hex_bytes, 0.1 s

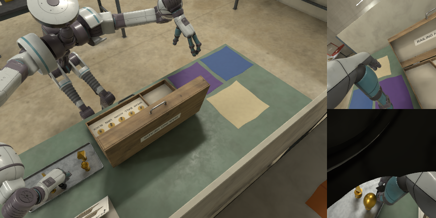R -526 985 342, -24 95 19, 62 0 78, 21, tips 21 37 153, 30 78 154, 6 79 155. L 90 748 998, 0 100 0, -74 0 67, 119, tips 22 14 152, 30 -130 154, 6 -130 154. Base. Camera 1056, -3 79 61, 100 4 0

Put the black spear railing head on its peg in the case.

800800800800800800D46800800800800800800800800800800800800800800800000800800800800800800800800800800800800
